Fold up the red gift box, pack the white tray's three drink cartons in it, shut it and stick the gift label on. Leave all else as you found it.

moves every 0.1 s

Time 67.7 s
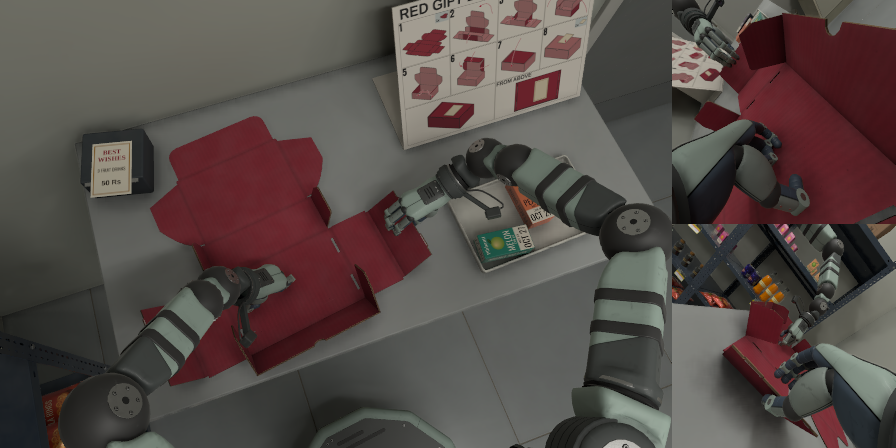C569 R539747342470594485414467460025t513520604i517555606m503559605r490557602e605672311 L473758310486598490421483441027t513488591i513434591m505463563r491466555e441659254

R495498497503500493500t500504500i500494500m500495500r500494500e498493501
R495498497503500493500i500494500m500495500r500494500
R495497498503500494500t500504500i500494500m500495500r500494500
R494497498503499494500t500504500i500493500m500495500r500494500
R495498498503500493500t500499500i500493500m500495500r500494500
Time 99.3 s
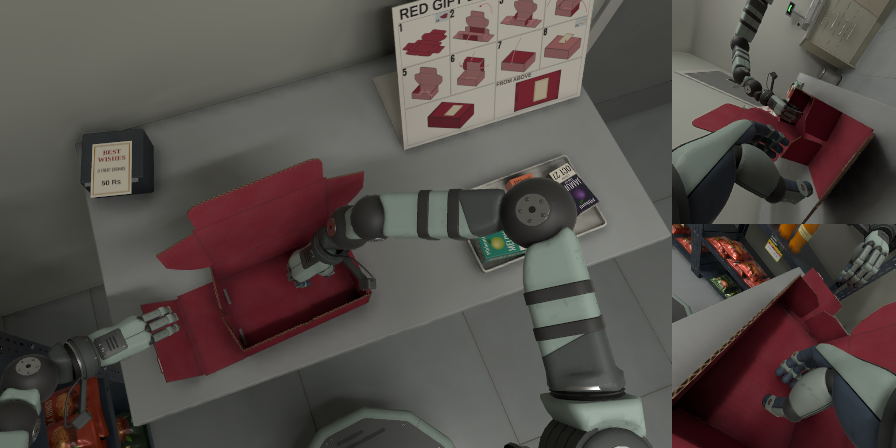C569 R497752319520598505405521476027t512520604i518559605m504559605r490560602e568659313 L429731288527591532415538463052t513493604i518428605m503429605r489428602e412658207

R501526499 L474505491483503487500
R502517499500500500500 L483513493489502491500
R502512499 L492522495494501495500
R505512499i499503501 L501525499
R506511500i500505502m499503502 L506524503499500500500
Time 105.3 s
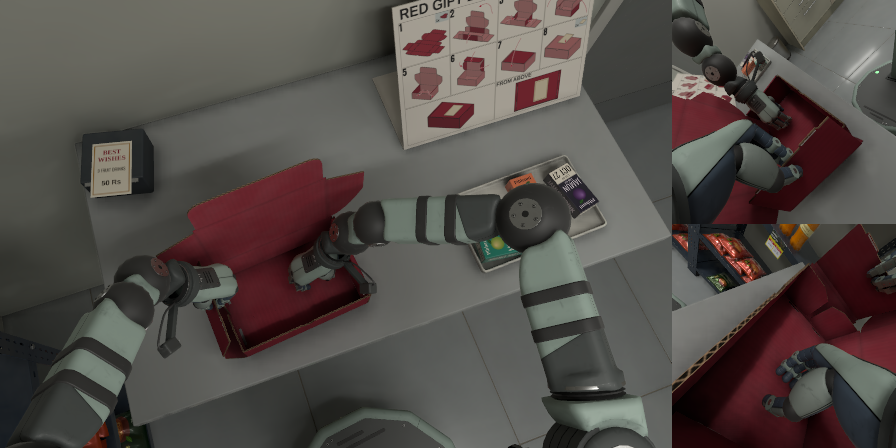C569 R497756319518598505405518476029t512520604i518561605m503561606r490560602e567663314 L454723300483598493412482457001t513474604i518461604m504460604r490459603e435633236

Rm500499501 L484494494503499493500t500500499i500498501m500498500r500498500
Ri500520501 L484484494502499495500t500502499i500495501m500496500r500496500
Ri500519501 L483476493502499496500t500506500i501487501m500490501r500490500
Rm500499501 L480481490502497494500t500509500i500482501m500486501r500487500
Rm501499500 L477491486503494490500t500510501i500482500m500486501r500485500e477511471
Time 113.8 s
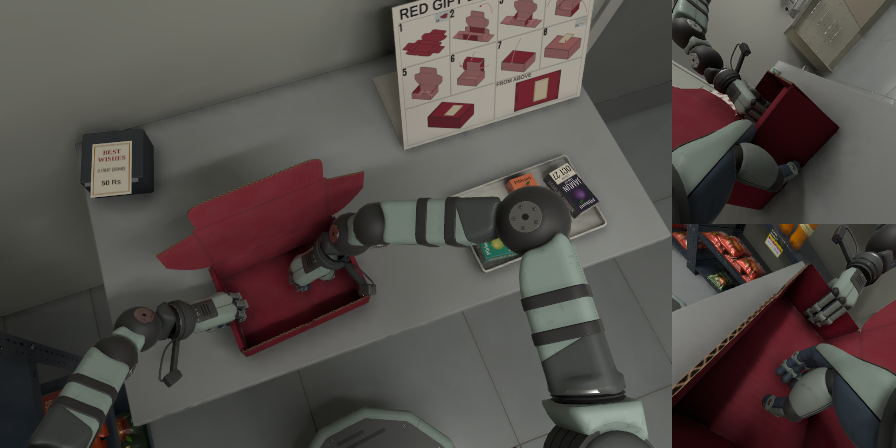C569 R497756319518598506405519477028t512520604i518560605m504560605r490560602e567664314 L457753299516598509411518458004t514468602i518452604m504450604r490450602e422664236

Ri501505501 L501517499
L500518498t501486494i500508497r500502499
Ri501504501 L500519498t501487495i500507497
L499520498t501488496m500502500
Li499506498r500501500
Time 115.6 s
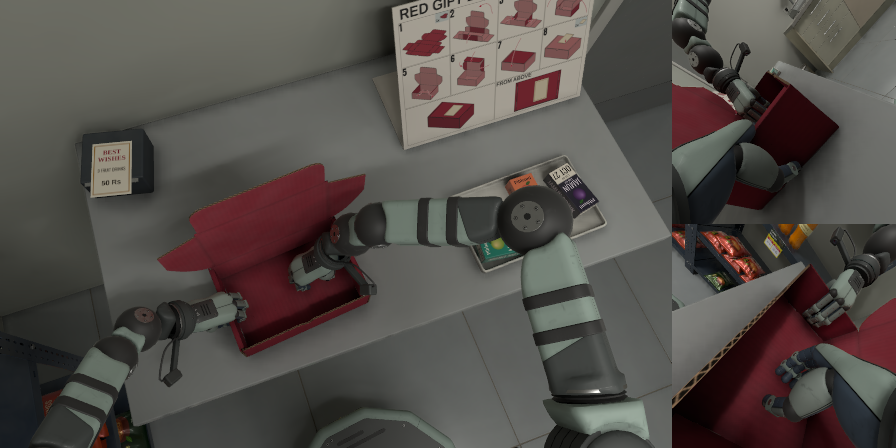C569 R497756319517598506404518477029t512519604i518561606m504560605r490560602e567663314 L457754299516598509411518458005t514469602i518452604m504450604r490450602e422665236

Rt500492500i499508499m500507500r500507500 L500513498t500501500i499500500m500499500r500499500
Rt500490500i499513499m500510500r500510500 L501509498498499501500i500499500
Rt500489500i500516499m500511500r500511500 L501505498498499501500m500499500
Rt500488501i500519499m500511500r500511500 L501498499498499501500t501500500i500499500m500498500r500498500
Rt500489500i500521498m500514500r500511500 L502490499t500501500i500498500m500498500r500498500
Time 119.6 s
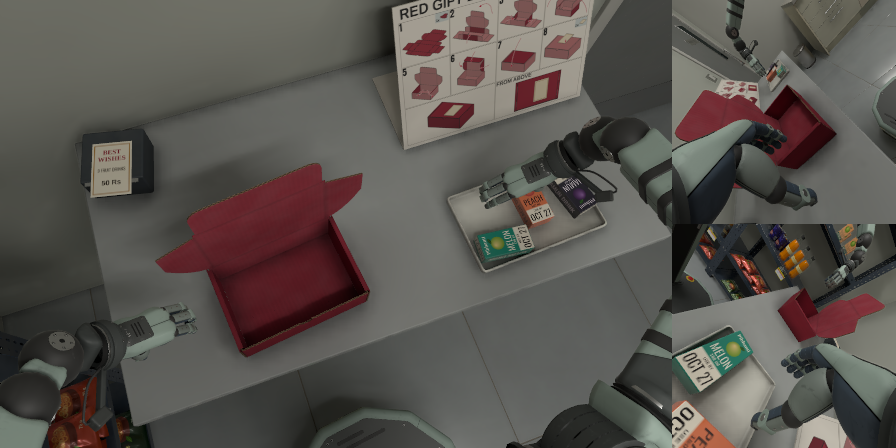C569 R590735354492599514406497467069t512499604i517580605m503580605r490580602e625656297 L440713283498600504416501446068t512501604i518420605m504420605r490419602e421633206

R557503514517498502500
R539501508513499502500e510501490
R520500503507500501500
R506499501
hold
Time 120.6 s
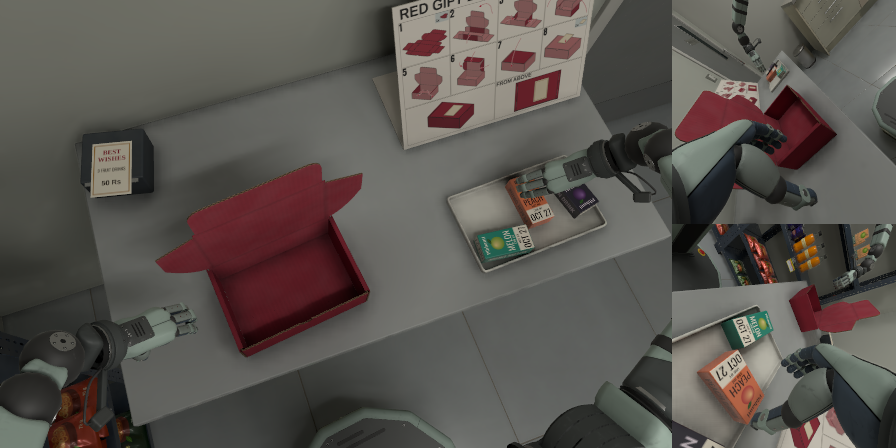C569 R604736358489595529406500466069t512499604i517580605m503580605r490580602e630657293 L440713283498600505416501446068t512501604i518420605m504420605r490419602e421633206

R498498498
hold
hold
hold
R502516499500501500500
R504532499500502500500
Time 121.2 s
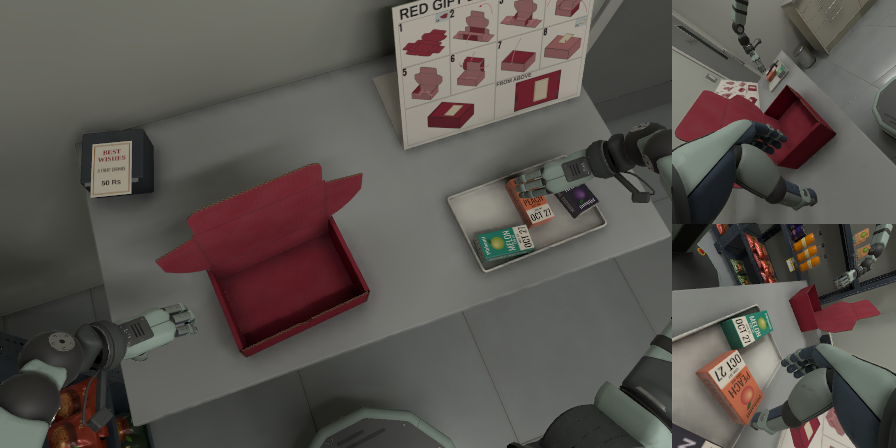C569 R604738358489595529406500466069t512499604i517580605m503580605r490580602e630659293 L440713282498600505416501446068t512501604i518420605m504420605r490419602e421633206

R503533499
R501525499 L500499499
R499521499
R499519498
R499511498
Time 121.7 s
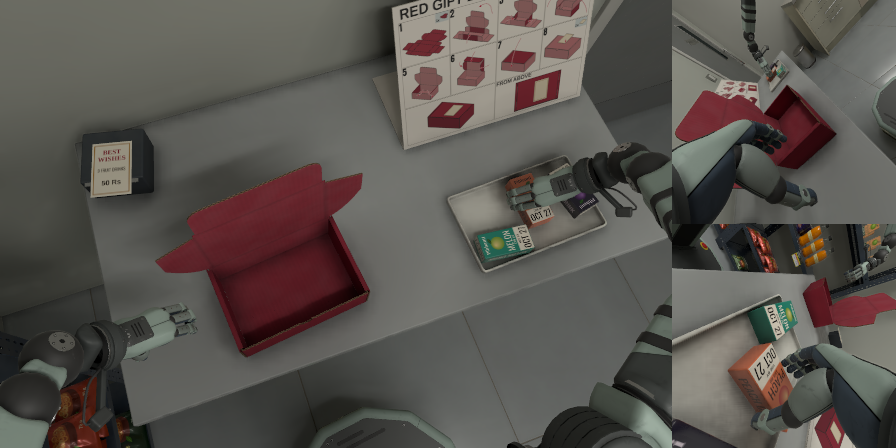C569 R605753358490595529406500467069t512499604i517580605m503580605r490580602e628666296 L440713282498600504416501446068t512501604i518420605m504420605r489419602e421633206

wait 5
L499500499
hold
L499500499
hold
hold
Rt500503500i500499500m500499500r500498500
Rt500507500i500496500m500495500r500494500
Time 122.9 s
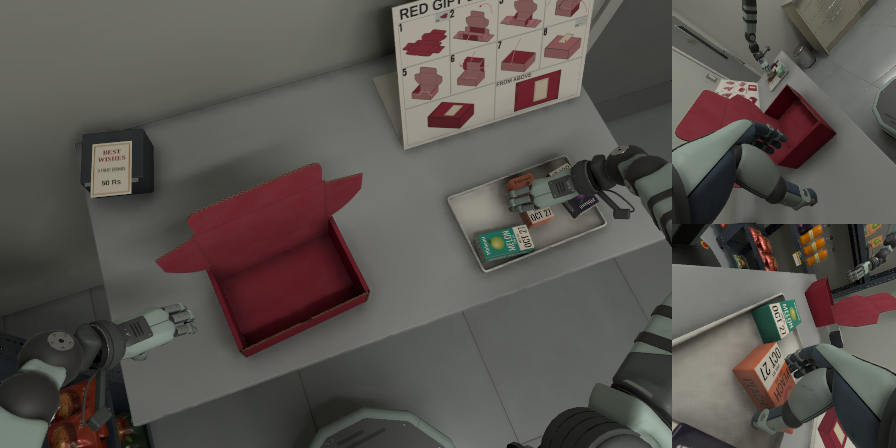C569 R605754358490595529405500467067t512500604i517579605m503580605r490579602e628667296 L439713283498600504416501446068t512501604i518420605m504420605r489419602e421633207

Rt500510500i500492500m500492500r500491500
Rt500511500i500490500m500490500r500490500
Rt500511500i500489500m500489500r500489500
Rt500510500i500489500m500489500r500489500
Rt500502500i500501500m500501500r500499500
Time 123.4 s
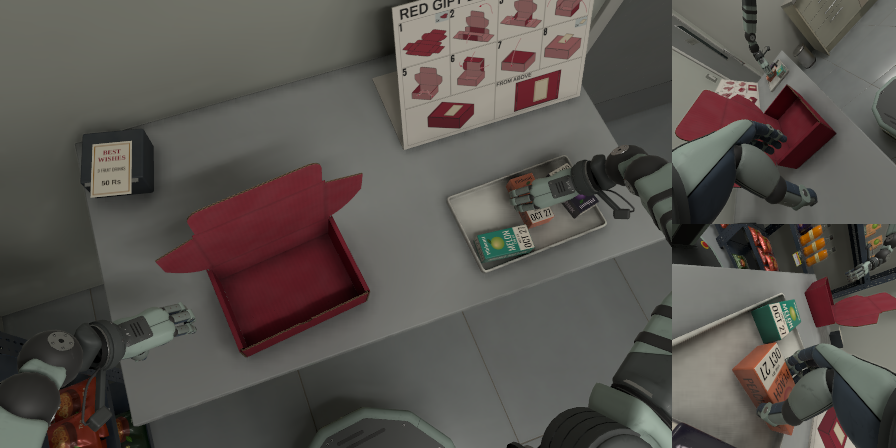C569 R605753358490595529405500467046t513509605i517567606m503567606r490567602e628667296 L439713283498600504416501446068t512501604i518420605m504420605r490419602e421633207

Rt500508500i500501500m500502500r500499500
Rt500513499i500499500m501501499
Ri500496500m501498499r500499500
R499496499t500512498i500493499m500496499
R500481498
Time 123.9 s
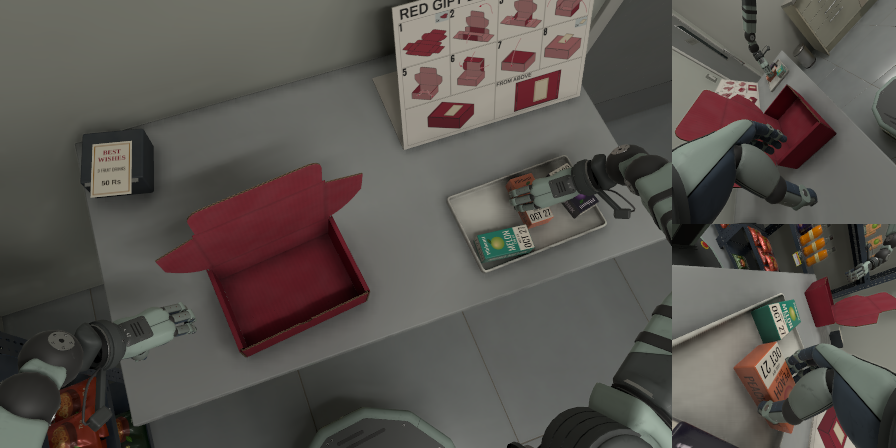C569 R605753358490595529405500467046t513511605i517569606m504570605r489569602e628666296 L439713283498600504416501446068t512501604i518420605m504420605r489419602e421633207

R500465498e503477494
R498456497
R494456495
R485461491
R474465488e504478487
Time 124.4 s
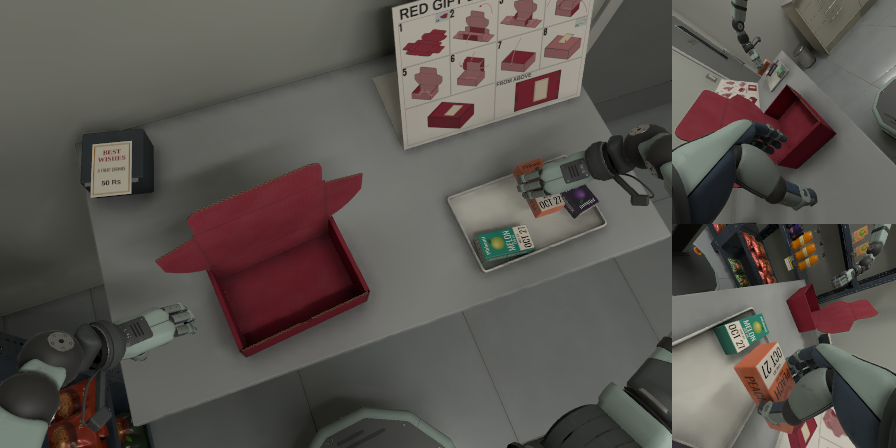C569 R600732356489595529406500467045t513511604i517569605m503569605r489569602e631654291 L439713283498600504416501446068t512501604i518420605m504420605r489419602e421633207

R461470483500501499500
R452472479
R448475476
R446477476e504499495
R445481476e499498501
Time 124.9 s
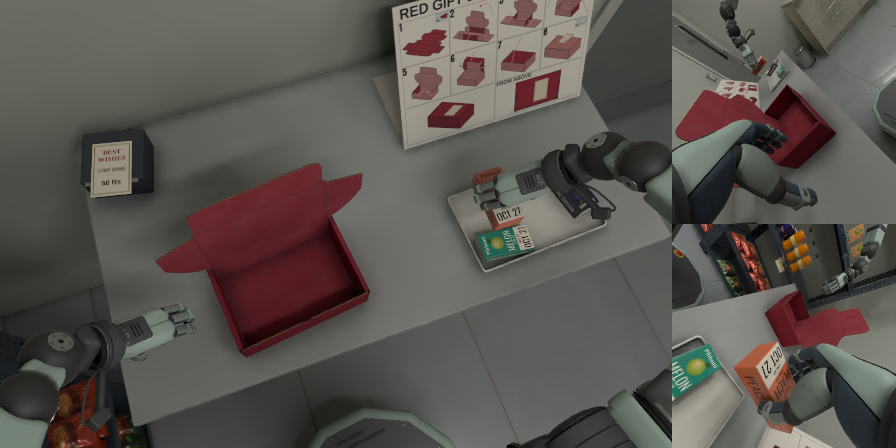C569 R574719345490595530405500468045t513511604i517569605m503569605r489569602e634648285 L439713282498600504416501446068t512501604i518420605m504420605r490419602e421633206

R446485477500500501500
R444489476
R443492476
R442496476
R442499476500499501500
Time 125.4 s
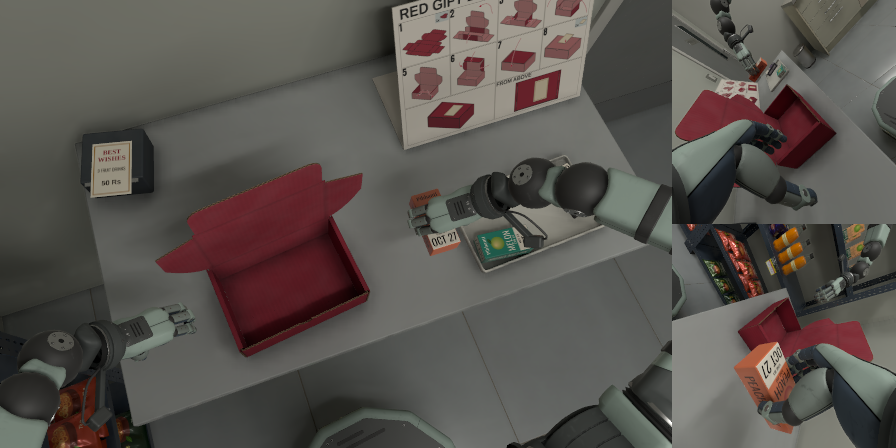C569 R544715332490595529405500468045t513511604i517569605m503569605r489569602e626641290 L439713283498600504416501446068t512501604i518420605m504420605r489419602e421633207

R442502476
R442504477500499501500
R442505477
R442506477500499501500
R442507478500498501500
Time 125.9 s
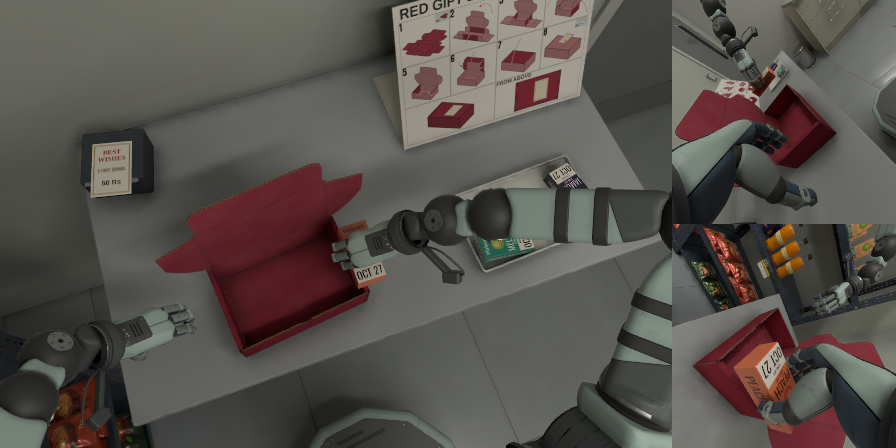C569 R516718320489595529406499467045t513511604i517569605m503569605r489569602e602634301 L439713283498600504416501446068t512501604i518420605m504420605r489419602e421633207

R442508479500498501500
R443508479500498501500
R443508479
R446508480500498501500e446510504
R452508482t499511499r501498499e453512501
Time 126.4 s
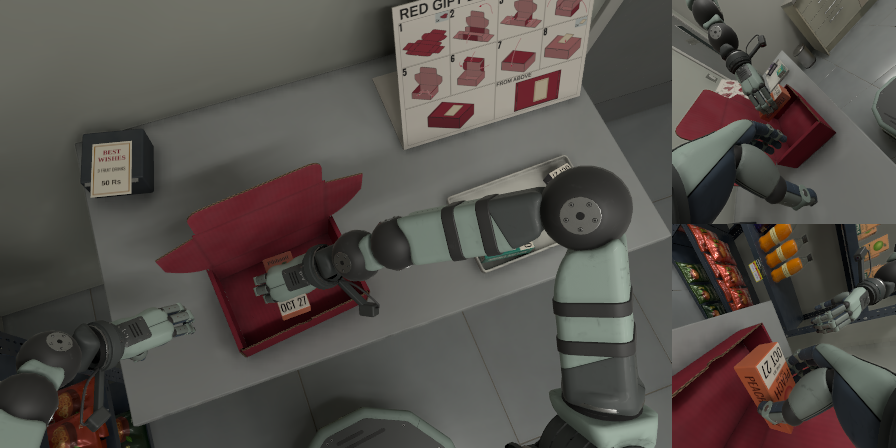C569 R485723308487595528407498464045t513511604i517569605m503569605r489569602e570634305 L439713282498600505416501446068t512501604i518420605m504420605r489419602e421633206

R473504489e471509500
R492500496
hold
hold
R502499499
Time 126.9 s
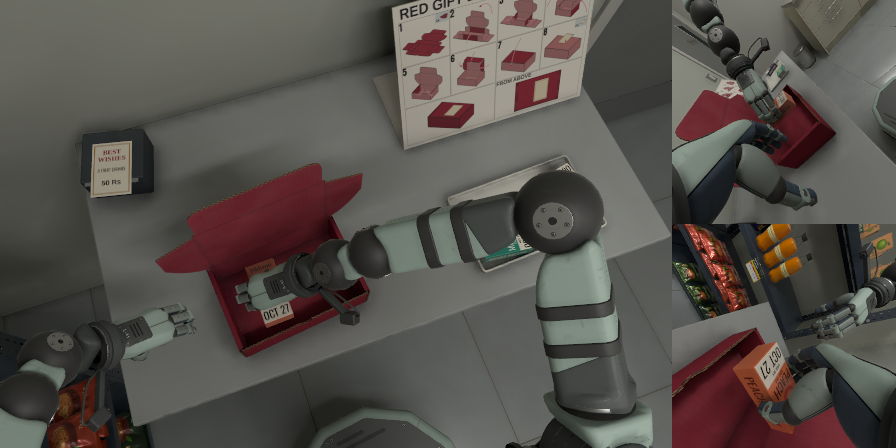C569 R477724306487595528407498464045t512511604i517569605m503569605r490569602e563636304 L439713283498600505416501446068t512501604i518420605m504420605r489419602e421633206

hold
R501499500
hold
hold
R502499500
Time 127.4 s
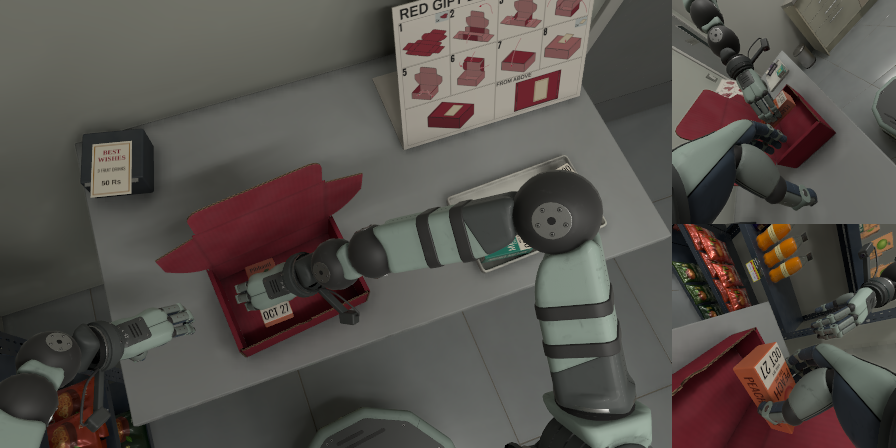C569 R477724306487595528407498463045t512511604i517569605m503569605r490569602e563636304 L439713282498600505416501446068t512501604i518420605m504420605r489419602e421633206

hold
hold
R498516503
R495532507
R495539508
R496537507
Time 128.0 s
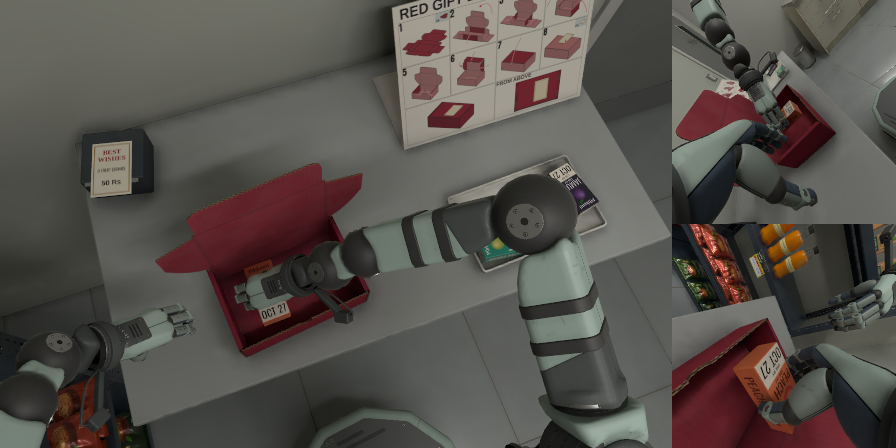C569 R476733308487595528407498463045t512511604i517569605m503569605r490569602e559644307 L439713282498600505416501446068t512501604i518420605m504420605r490419602e421633206

R497536505
R498535504
R498526503
R500518502
R500511501
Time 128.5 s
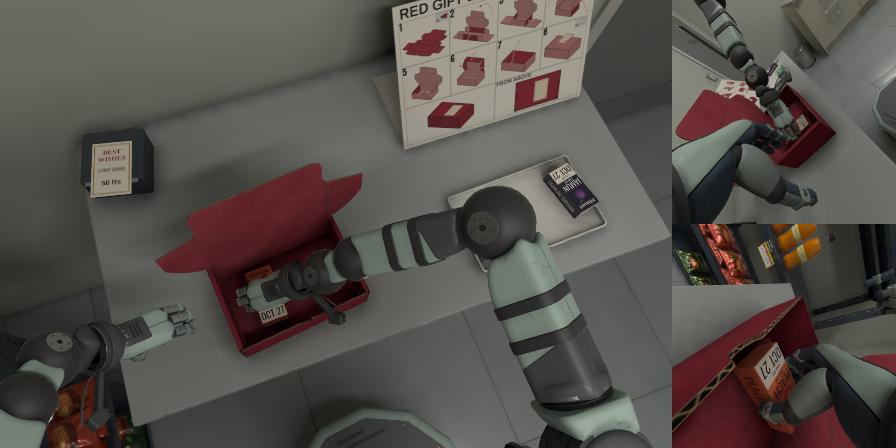C569 R474751311487595528407498464045t512511604i517569605m503569605r490569602e553656309 L439713282498600505416501446068t512501604i518420605m504420605r489419602e421633206

R501507500e500511502
R501503500
hold
hold
hold
hold
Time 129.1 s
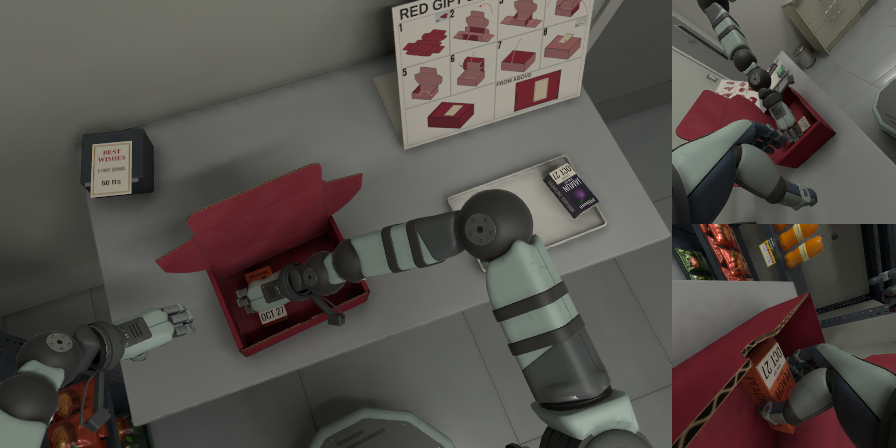C569 R473754311487595529407498464045t512511604i517568605m503569605r490569602e553659309 L439713282498600505416501446068t512501604i518420605m504420605r490419602e421633206

hold
L502499500
hold
Rt501512499i500495500r500498500 L502499500
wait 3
R502501500t501506499i500497500m500499500r500499500
R502499500t499500500i500499500m500499500r500499500
R502495499t500499500i500501500m500501500r500501500
R503488498
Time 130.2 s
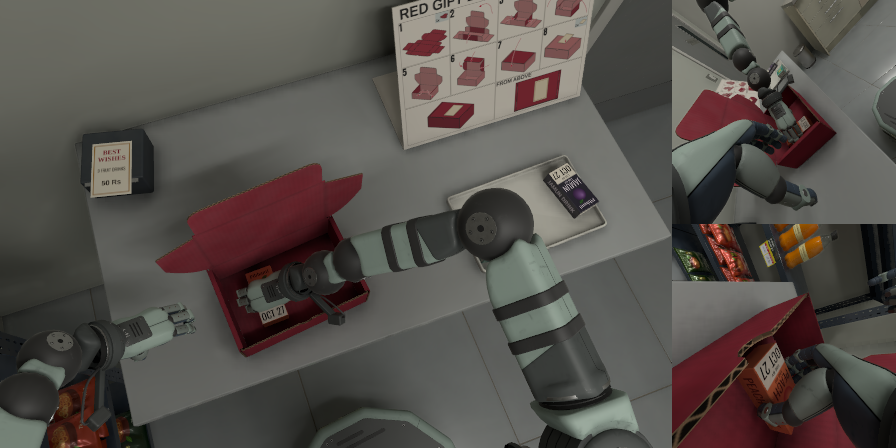C569 R474753311487595528407498463048t512509604i517569605m503569605r490569602e554658309 L439713283498600505416501446068t512501604i518420605m504420605r489419602e421633206

R505475495t500499500i500501500m500502500r500502500
R507465493i500502500r500502500
R510460493500501500500t500495500i500505500m500505500r500505500
R514460494500504500500t500492500i500508500m500508500r500508500 L502499499
R523467499500510500500t500491500i500508500m500509500r500509500
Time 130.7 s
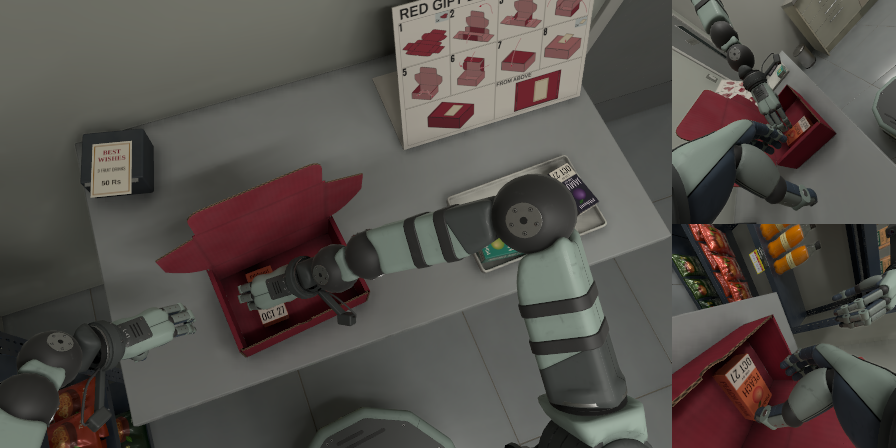C569 R478734308488595529405498468061t512503605i517576605m503576605r490576602e560644307 L439713282498600505416501446068t512501604i518420605m504420605r490419602e421633206

R533478506500516500500m500505500e528481497
R542489512499523500500e531488499
R549497517499528500500e530491499
R552501519500530500500t501499500e528493498
R552502519500530499500e524494497
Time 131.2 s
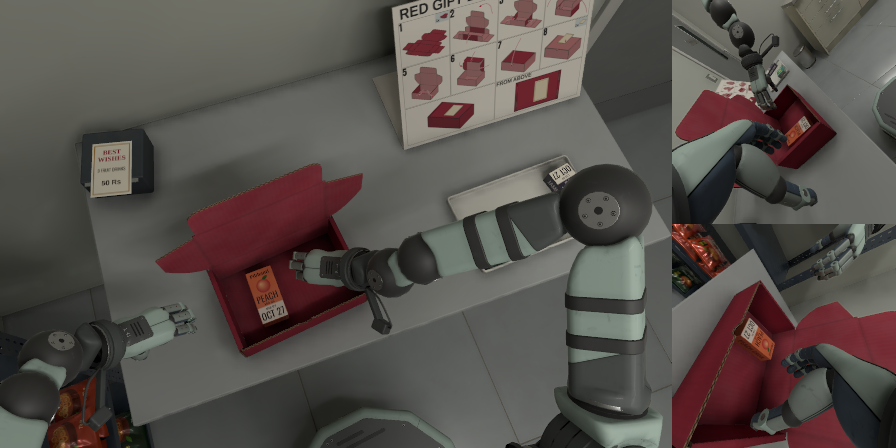C569 R503730317502595530401498514069t512498604i517580605m503580605r490581602e576636306 L440713283498600505416501446068t512501604i518420605m504420605r489419602e421633207

R553502519500530499500e521494496
R552501519500530500500e517493495
R552502519500531500500e514494496
R553502519500531500500e511496496
R552501519500530499500e509496496
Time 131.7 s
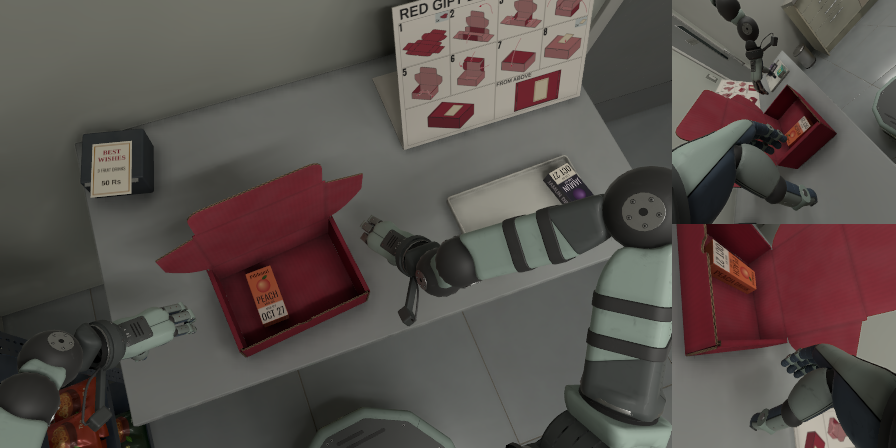C569 R531732328518596524424498565069t513498604i517580605m503580605r490581602e587633304 L439713283498600505416501446068t512501604i518420605m504420605r489419602e421633207

R552501520500530499500
R552502520500531500500
R552502520500531500500
R553501520500531500500
R553501519500530500500e510504500
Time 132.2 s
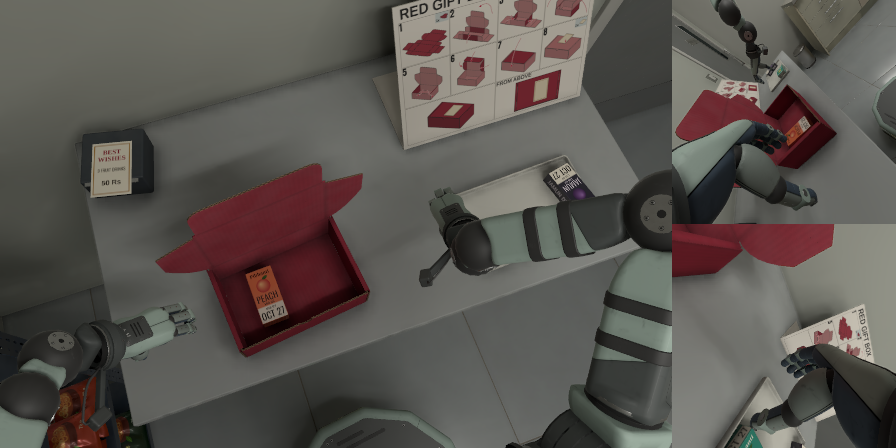C569 R559733339528596509471499596069t513498604i517580605m503580605r490581602e592632302 L439713283498600505416501446068t512501604i518420605m504420605r490419602e421633207

R553501519500531500500e511507502
R553502520500531499500
R552502520500530499500
R552502519500530500500
R553501519500530500500
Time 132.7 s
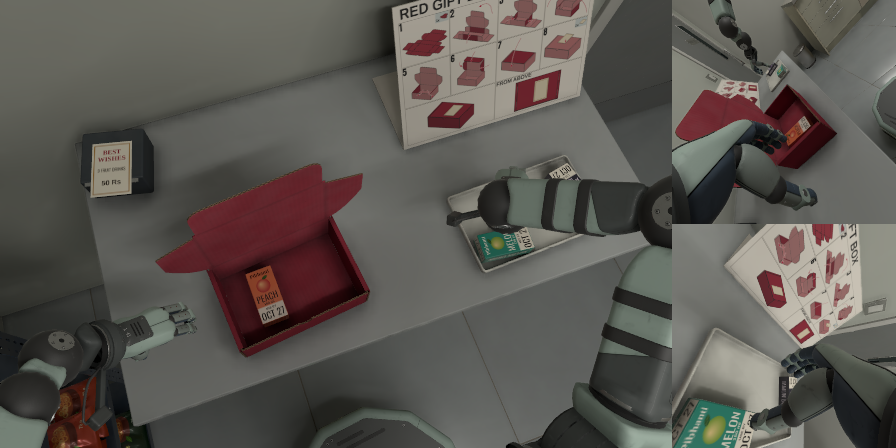C569 R587734350529595492527500596069t513498604i517580605m503580605r490581602e598635303 L439713283498600505416501446068t512501604i518420605m504420605r490419602e421632207

R553501519500530500500
R554502519500530500500e505517507
R552502519500530500500e502521509
R553502519500530500500
R551502519500529500500
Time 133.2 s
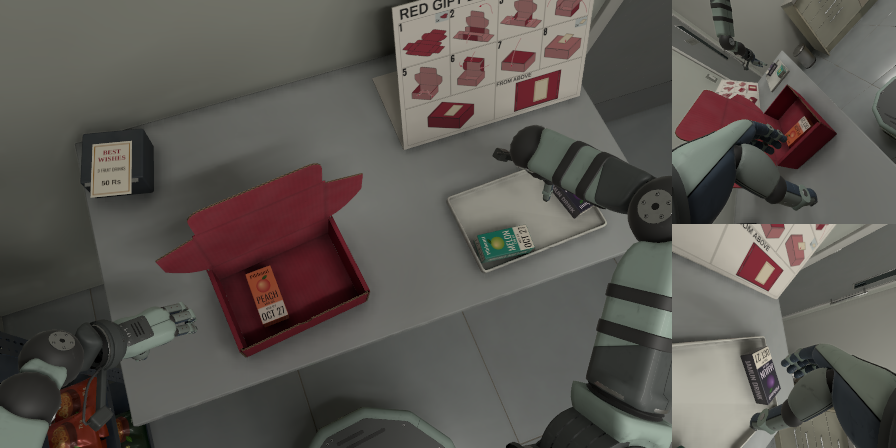C569 R615735361520595477575500567069t513498604i517580605m503580605r490581602e600644307 L440713283498600505416501446068t512501604i518420605m504420605r490419602e421633207

R540501515500523500500
R527500510500515500500
R514499504500508499500
hold
R500498499
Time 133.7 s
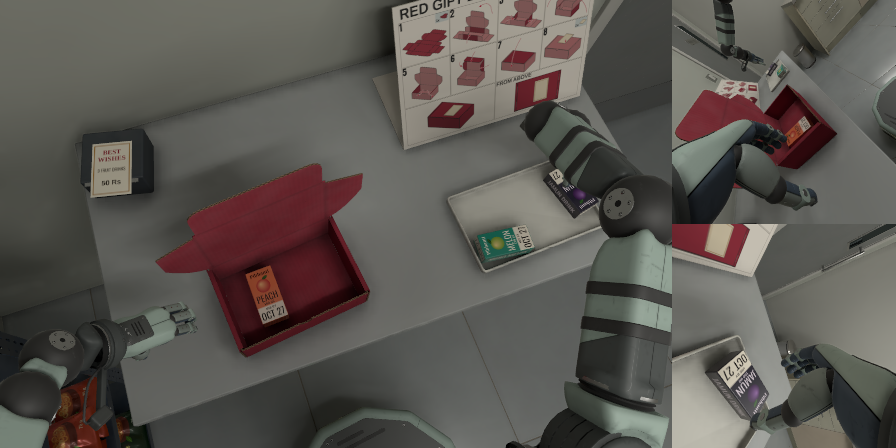C569 R625736366516595473586500550069t513498604i517580605m503580605r490581602e596652311 L440713283498600505416501446068t512501604i518420605m504420605r489419602e421633206

hold
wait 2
L500500499
L499500498
hold
hold
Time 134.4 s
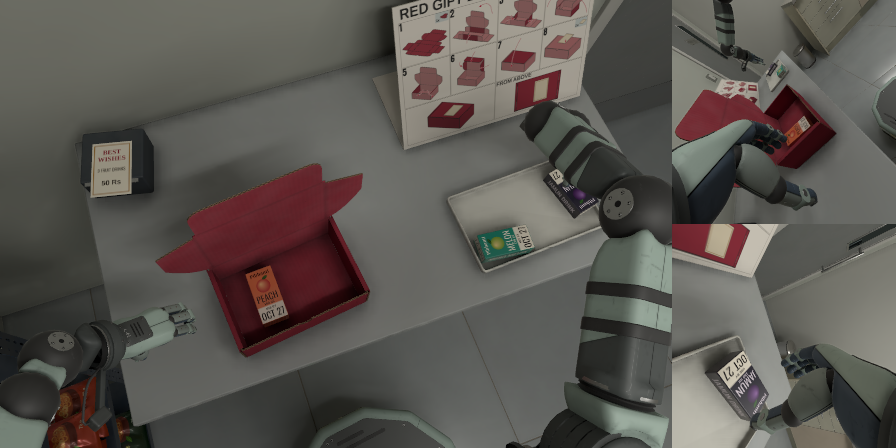C569 R625736366516595473586500551069t513498604i517580605m503580605r490581602e596652311 L439713283498600504416501446068t512501604i518420605m504420605r489419602e421633206

hold
R499515499
R497530500500501500500
R498532500
R498525500
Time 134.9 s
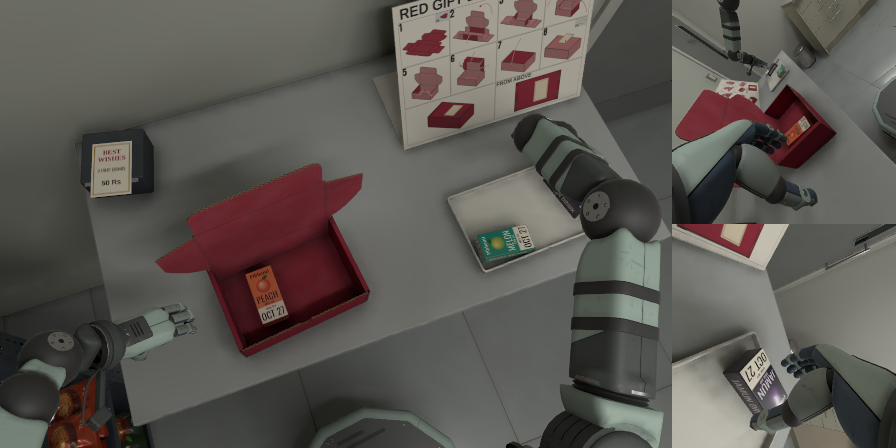C569 R624745366516595473587500550069t513498604i517580605m503580605r490581602e593659313 L439713283498600505416501446068t512501604i518420605m504420605r490419602e421633206

R499520498501500501500
R500517498
R501510498
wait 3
Ri501500500
hold
R499499498
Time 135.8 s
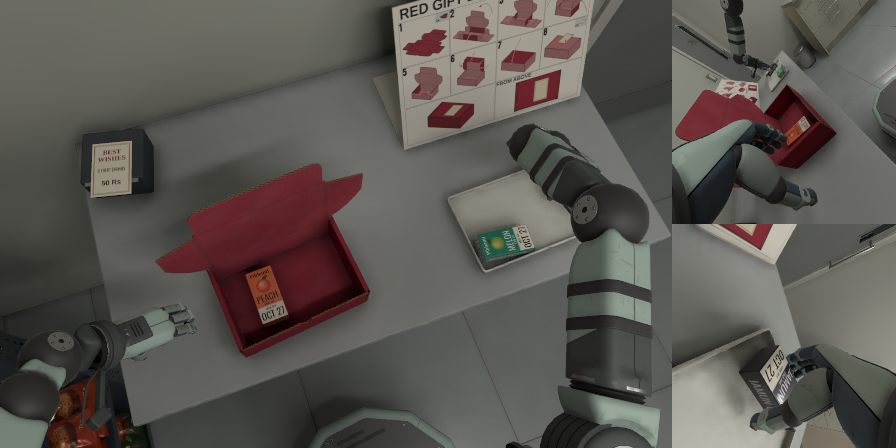C569 R624753366515595473587500550069t513498604i518580605m503580605r490581602e593664313 L439713283498600505416501446068t512501604i518420605m504420605r489419602e421633206

hold
hold
hold
Rt500504500i500496500m500496500r500496500
Rt500507500i500493500m500493500r500492500
Rt500510500i500490500m500490500r500489500
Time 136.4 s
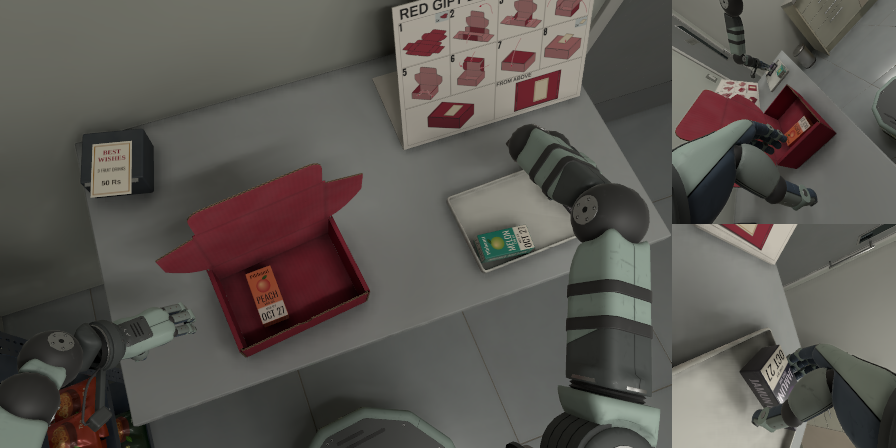C569 R624753366515595473587500550060t513503604i518575605m503575605r490575602e592664313 L439713283498600505416501446068t512501604i518420605m504420605r490419602e421633206

Rt500511500i500489500m500496500r499489500
Rt500512500i500489500m500503500r500489500
Rt500503500i500496500m500499500r500495500
Rt500504500i500499500m500497500r500499500
Rt500509500i500498500m501494500
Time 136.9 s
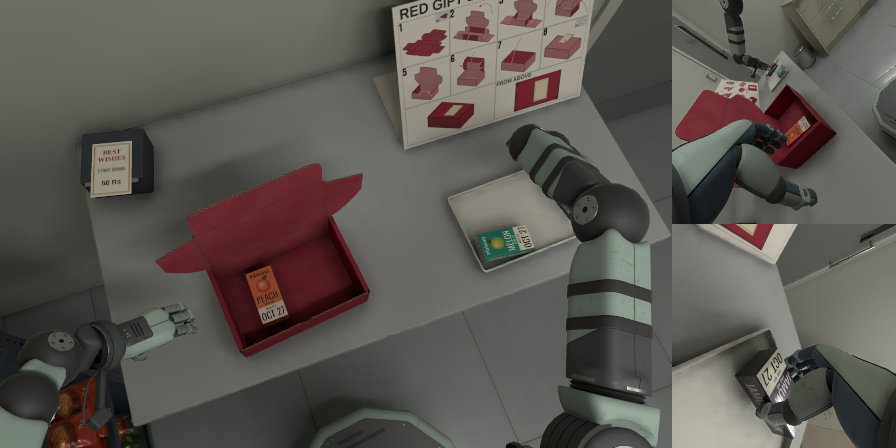C569 R624753366515595473587500550049t513508605i518568605m503572605r490567602e593664313 L439713283498600505416501446068t512501604i518420605m504420605r489419602e421633206

Rt500512499i500496500m500495500r500499500
hold
R501489498t500511498i500492499m500496499
R501472498m500495499
R500460498
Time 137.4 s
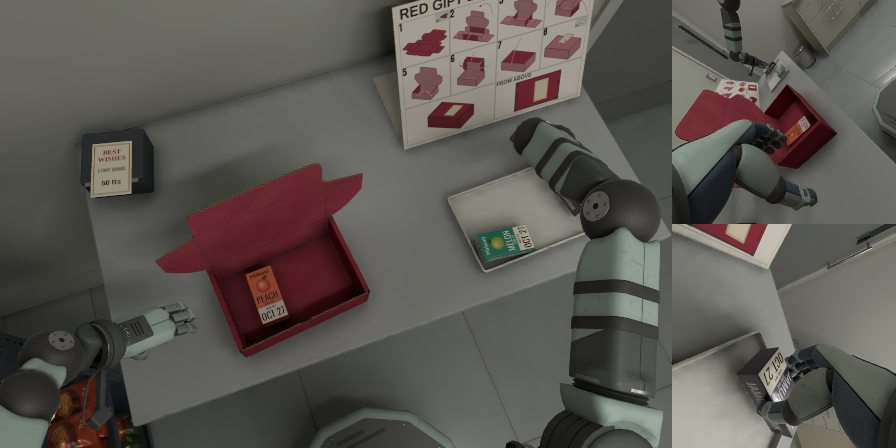C569 R624748366515595473587500550045t513510604i518568605m503568605r489568602e594660313 L439713283498600504416501446068t512501604i518420605m504420605r489419602e421633206

R498457497500498499500t499511499m500497500
R491460494500494499500t499512499
R482466491500488500500
R473472488500482500500
R464477484501475500500e514470482
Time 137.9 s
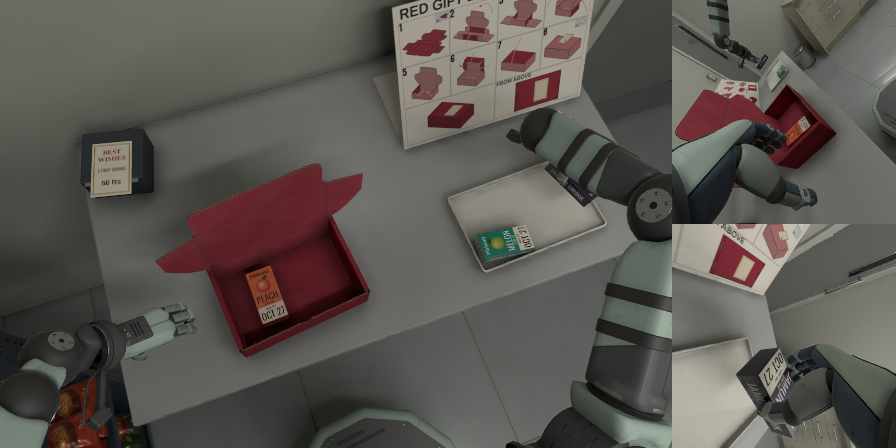C569 R617729363520595476577500564045t513510604i518568605m503568606r489568602e599642306 L439713283498600504416501446068t512501604i518420605m504420605r490419602e421633206

R459480482501472500500e515474481
R456481480500470500500
R456483480500470500500
R455484481500469500500
R456486481500470500500
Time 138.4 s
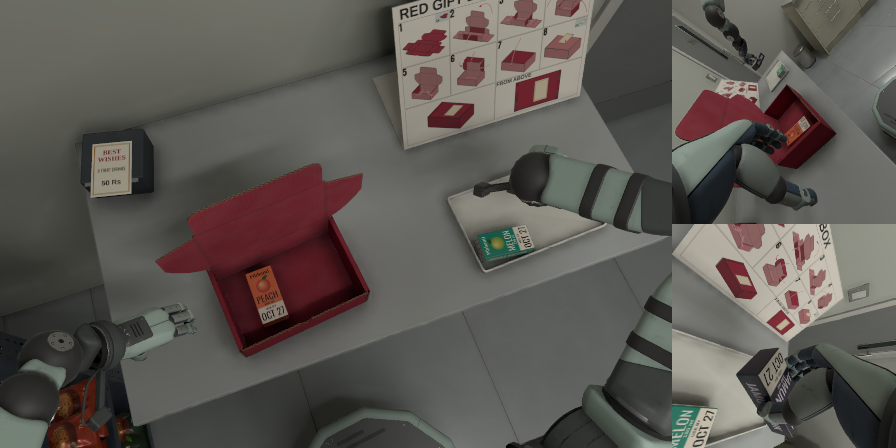C569 R592719352529595493526499596045t513510604i518568605m503568606r489568602e606630296 L439713283498600504416501446068t512501604i518420605m504420605r490419602e421633206

R456487481500470500500
R455488480500470501500e507493490
R455490480500470501500
R456491480500470500500
R456492481500470500500
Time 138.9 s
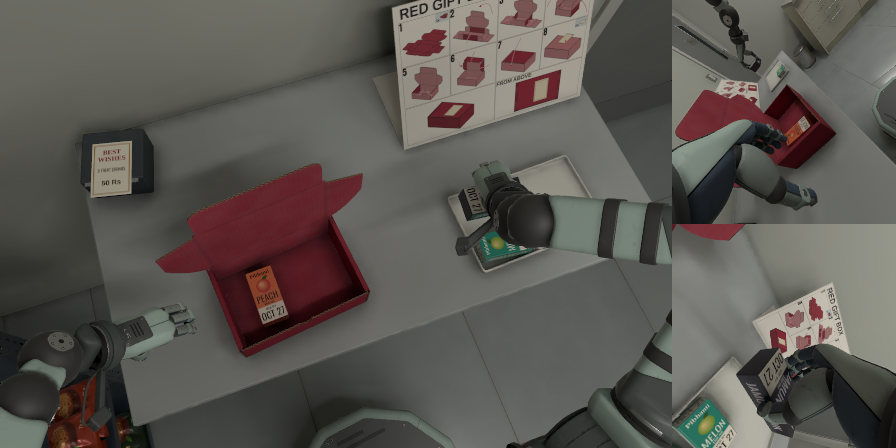C569 R570714343528596508476499597045t513510604i518568605m503568606r489568602e609625291 L439713283498600505416501446068t512501604i518420605m504420605r489419602e421633207

R455494480500470500500
R454494480500469500500
R455495481500469500500e502505503
R456497481500470501500e501507506
R456499481500470501500e496507509
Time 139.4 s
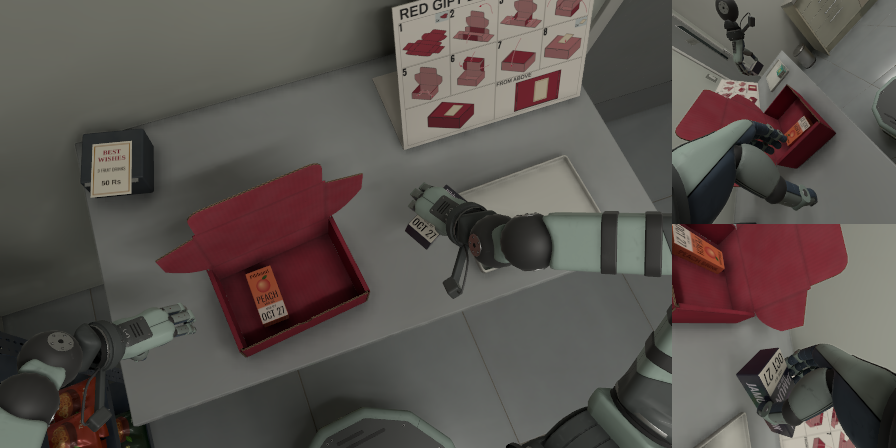C569 R543712332518596523424498565045t513510604i518568605m503568606r489568602e609626291 L439713283498600505416501446068t512501604i518420605m504420605r490419602e421633207

R455502482500470500500e491508512
R455505482501469500500e487509514
R455508482500470500500e483510517
R455511483500470500500e478511519
R455514483500469501500e474512519
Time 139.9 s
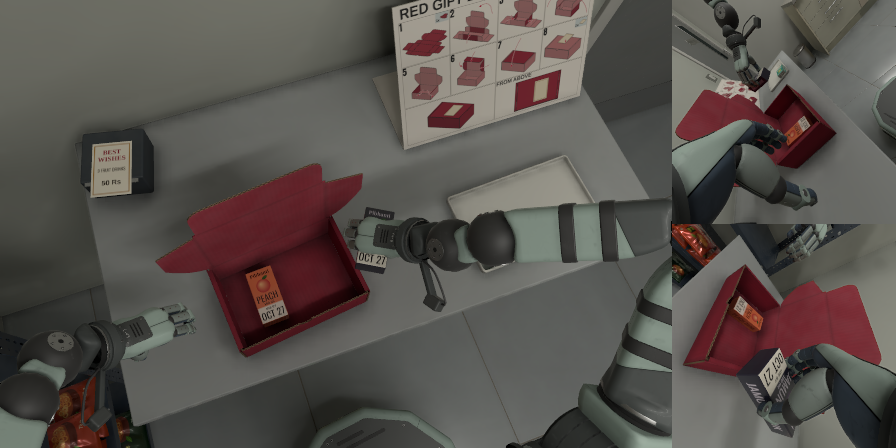C569 R521715324504595530402498520045t513510604i518568605m503568606r489568602e601630299 L439713283498600505416501446068t512501604i518420605m504420605r490419602e421633207

R456515483500469501500e470513519
R456514484501470500500e465514518
R460513485501472500500
R467511487500478500500
R479507491500485501500
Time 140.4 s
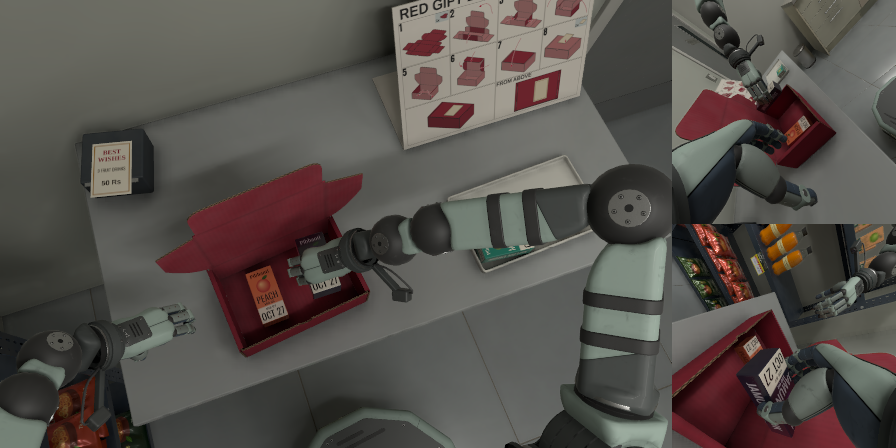C569 R497724315488595528406498466045t513510604i518568605m503568606r489568602e584636306 L439714283498600505416501446068t512501604i518420605m504420605r489419602e421633206

R492502496500493501500
R500499499
hold
hold
hold
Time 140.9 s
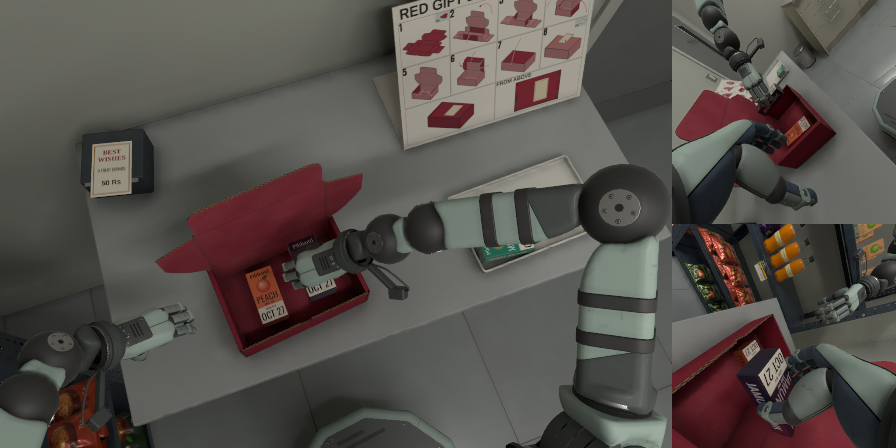C569 R496724314486595528407498463045t513510604i518568605m503568606r489568602e582637307 L439713282498600505416501446068t512501604i518420605m504420605r489419602e421633206

hold
R502499500
hold
R502499500
hold
hold
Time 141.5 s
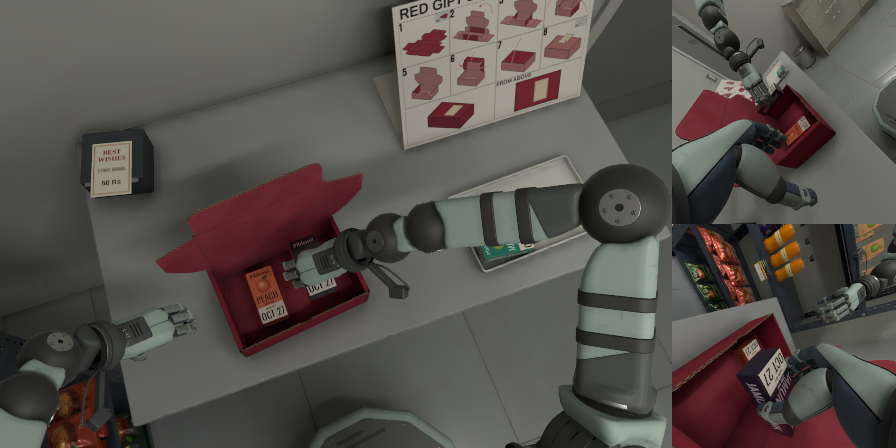C569 R496724315486595528407498463045t513510604i518568605m503568606r489568602e582637307 L439713282498600505416501446068t512501604i518420605m504420605r490419602e421633206

R498516503
R494532506
R494539507
R495537506
R497537505t501512499i499493499
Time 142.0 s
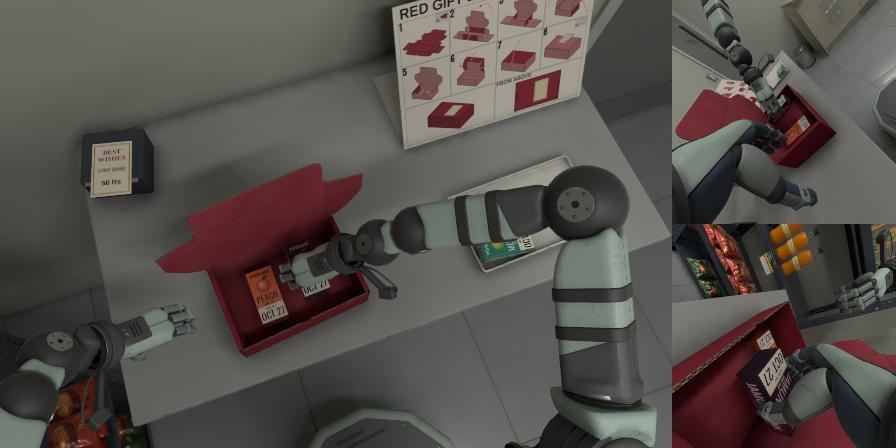C569 R493737318487595528407498463045t513510604i518568605m503568606r489568602e575647311 L439714283498600505416501446068t512501604i518420605m504420605r490419602e421633206

R498535504
R499527502
R499518501
R500511501
R500507501e500511502
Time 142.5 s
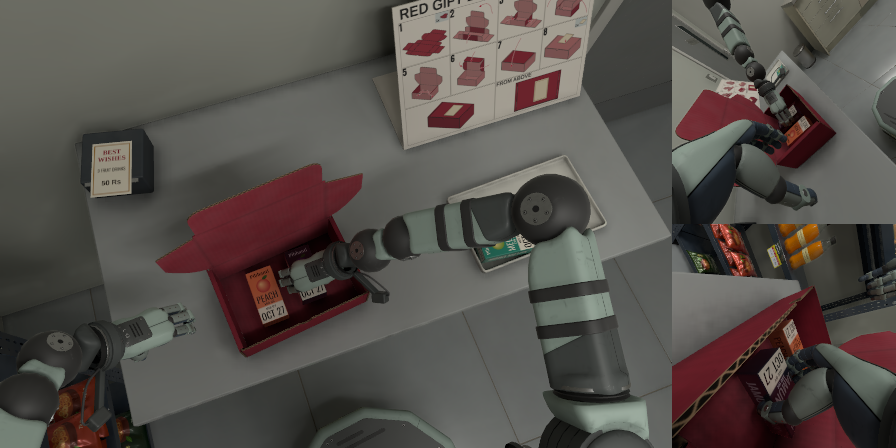C569 R492753320487595528407498463045t513510605i517568605m503568606r489568602e571657313 L439713283498600505416501446068t512501604i518420605m504420605r489419602e421633206

Re502509502
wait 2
R501501500
Rt500509499i500495500
Rt500503500i500498500m500499500r500499500
R502499500t500499500i500501500m500501500r500501500
